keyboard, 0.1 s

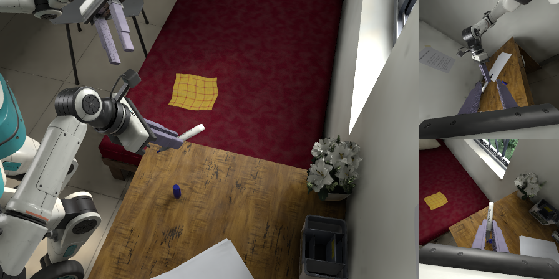R -85 724 497, 56 79 26, 52 -9 -85, 15. L -209 627 674, 34 33 -88, -71 71 -1, 44. Camera 908, -1 82 57, 100 1 0

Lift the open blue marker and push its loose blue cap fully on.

R> a8 r11 w5 q4 x15 L> d11 f2 s10 i2 e1 l2
